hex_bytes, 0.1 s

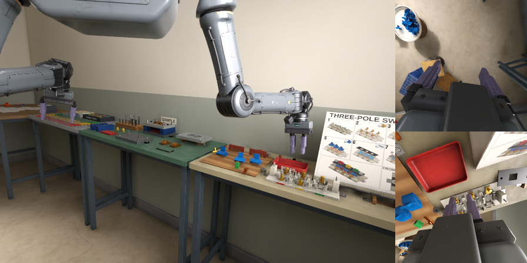R 429 233 819, 6 99 -11, 76 -12 -64, 27. L -591 156 872, -21 97 10, 90 15 41, 94. Base. Camera 334, 1 21 98, 100 -5 0

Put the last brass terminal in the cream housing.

7FB6DA7E97D07E3841B64800800800800800800000800800800
